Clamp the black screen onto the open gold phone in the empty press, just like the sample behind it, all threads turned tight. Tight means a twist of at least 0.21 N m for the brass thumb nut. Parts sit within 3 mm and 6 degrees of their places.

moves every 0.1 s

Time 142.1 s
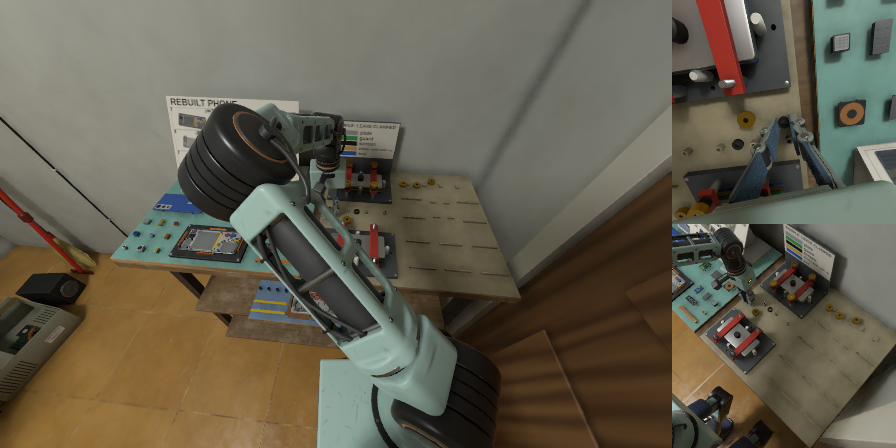C549 R496636381500600500400500498019e475536301 E500549

R500500500500500500490
hold
hold
hold
hold
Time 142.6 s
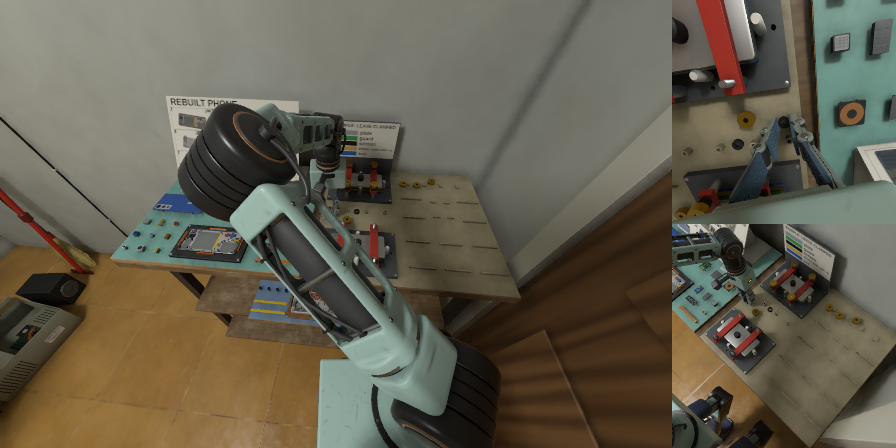C549 R496636381500600500400500498018e475536301 E500549

R500494500
R500486499
R501473497e503490491
R503463494e505486487
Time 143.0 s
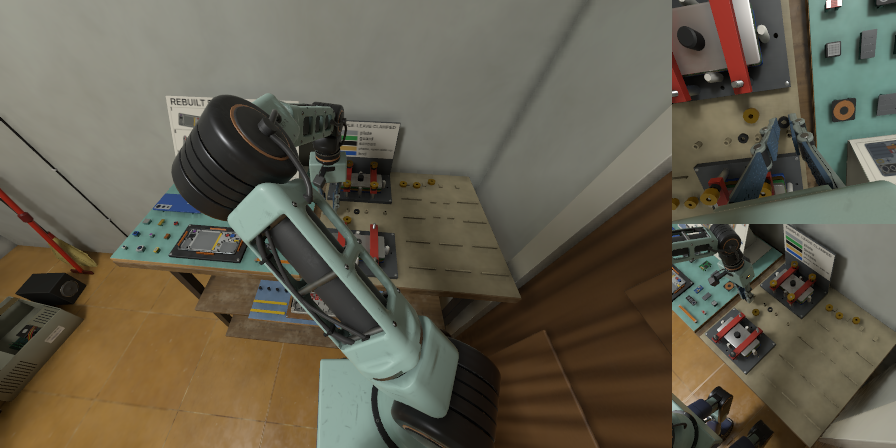C549 R496630380500600500400500498018e475534299 E500549

R508459487e508480481
R512462478e510476475
R517477468e509476471
R519492463e509479470
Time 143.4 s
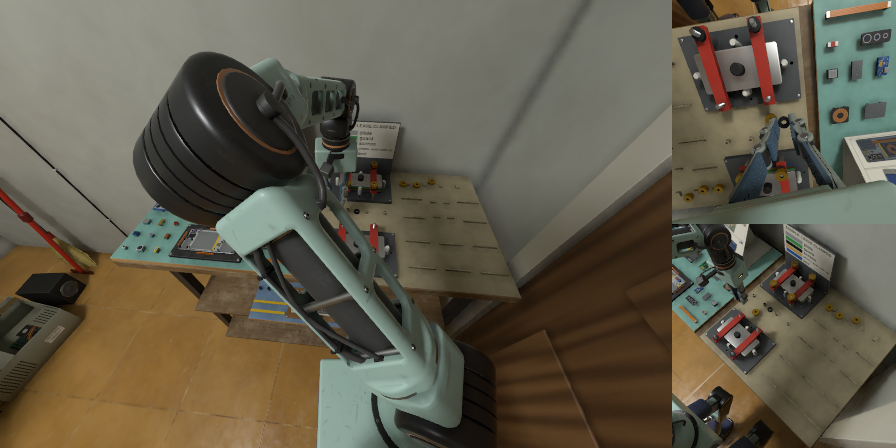C549 R502615369500600501400500499018e479524288 E500549

R516503469e506486478
R511507478
R506507489
R503504497
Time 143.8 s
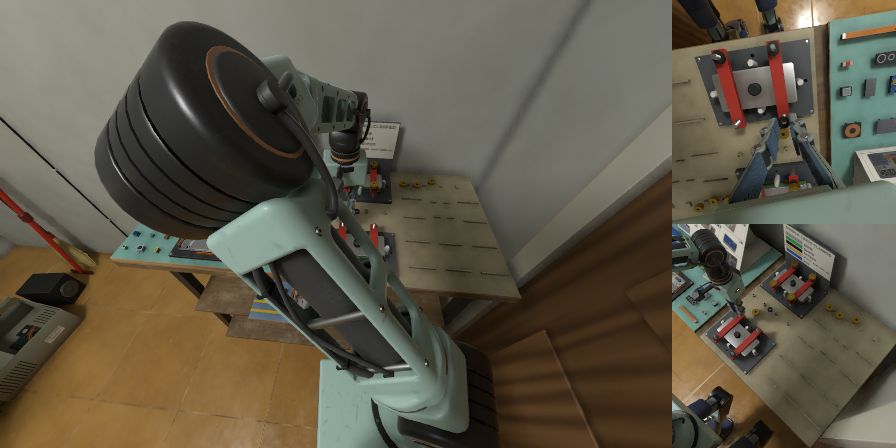C549 R506617361500600500400500499018e481519281 E500549

R500502500
hold
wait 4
R500501500
R500503500
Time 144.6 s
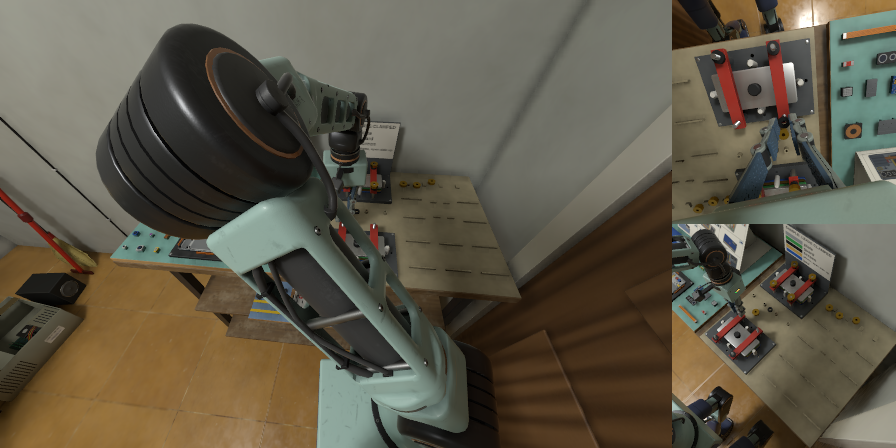C549 R506618361500600500400500498018e481519282 E500549

R500505500
R500505500
R500505500
R500505500
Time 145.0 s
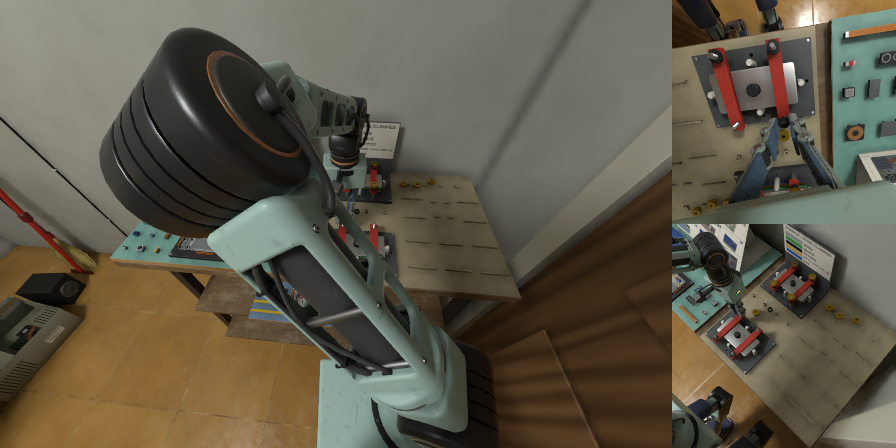C549 R506620361500600500400500498018e481520282 E500549

R500505500
R500505500
R500505500
R500506500
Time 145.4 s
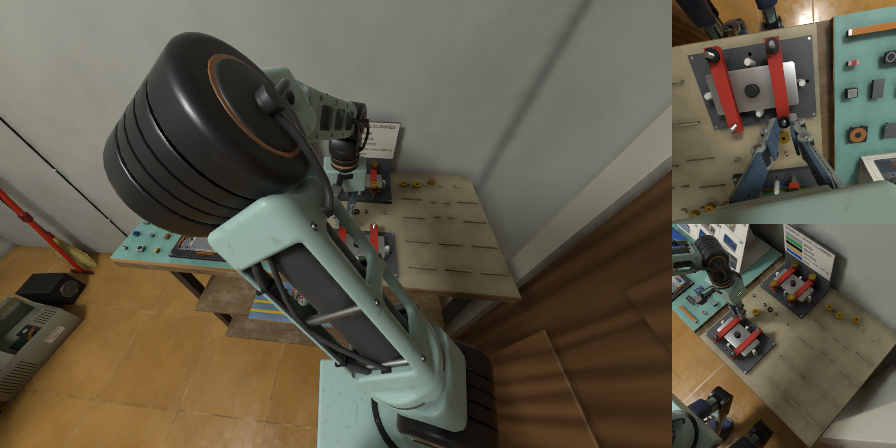C549 R506622361500600500400500498018e480520283 E500549

R500506500
R500504500
hold
hold
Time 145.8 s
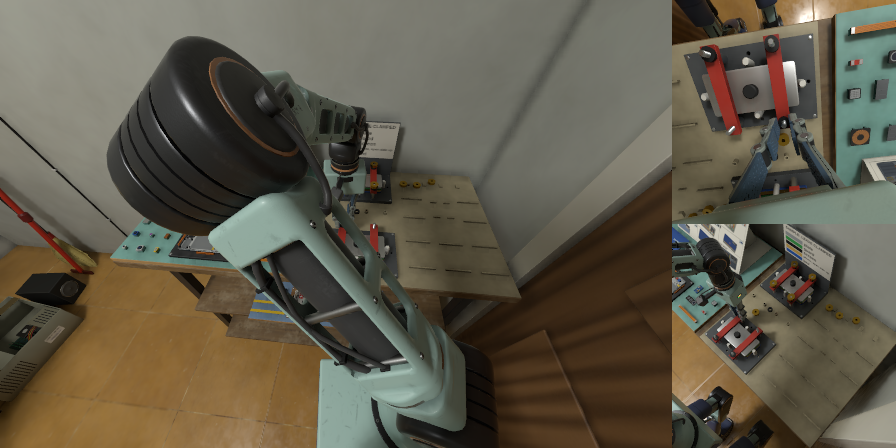C549 R506624361500600500400500498018e480521284 E500549

R500500500500500500510
R500500500500500500507
hold
hold
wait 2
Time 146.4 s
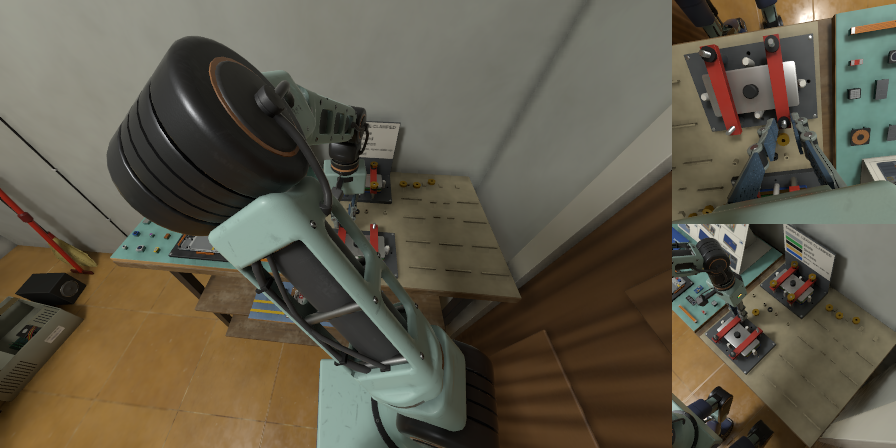C549 R506624361500600500400500498025e480521284 E500549

R500495500
R500489501500499500500
R503483506500494500500
R506482513500487500503e508496507
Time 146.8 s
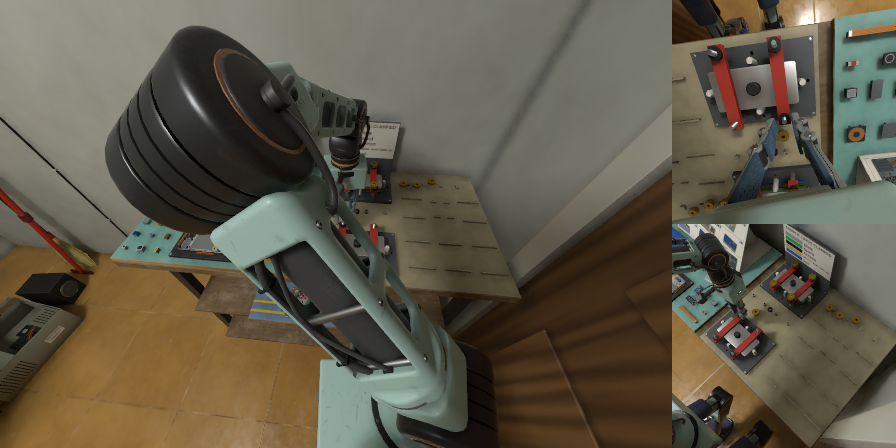C549 R507620362500600500400500495025e482519283 E500549

R513487526500475500500e513500522
R519494539500465500505e518504536
R523502546500459500500e521509543
R522510542500460500500e519512542
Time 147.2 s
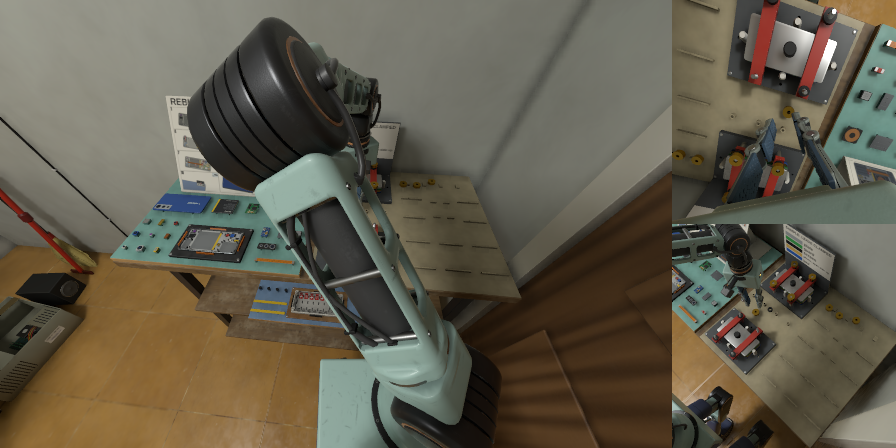C549 R514616377500600499414500450031e489521297 E500549

R515525530500468500500e513514534
R509536519501477500500e506514526
R503535508501487500500e500512516
R501526502e498508508
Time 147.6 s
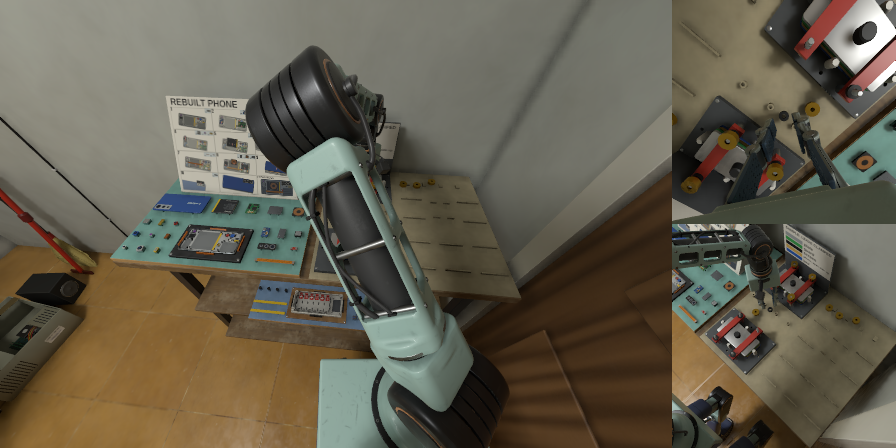C549 R519627386500600499436500423031e492527309 E500549

R500515500e498504503
R500507500e499502501
Re500500499
hold
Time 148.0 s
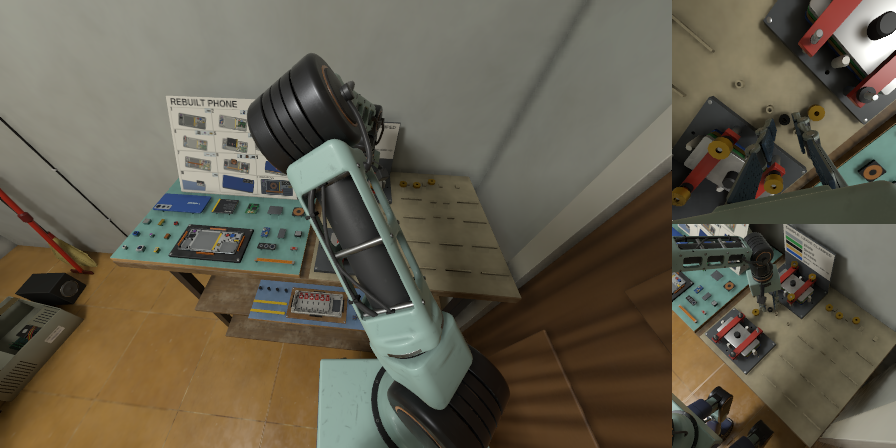C549 R519633386501600500437500422031e492529310 E500549

hold
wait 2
R500504499
R500507499
R500508500
